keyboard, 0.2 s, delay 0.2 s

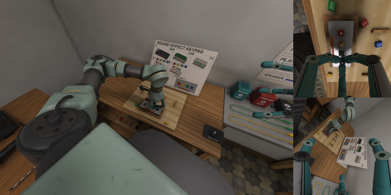R 358 229 220, -66 49 57, 42 -39 82, 142, tips 0 -82 147, 71 41 147, -71 41 147. L 49 516 368, 0 100 1, -3 -1 100, 13, tips 0 15 133, 12 -7 133, -13 -7 133. Base. Camera 569, 0 76 65, 100 0 0

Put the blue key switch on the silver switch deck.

L> s1 x13
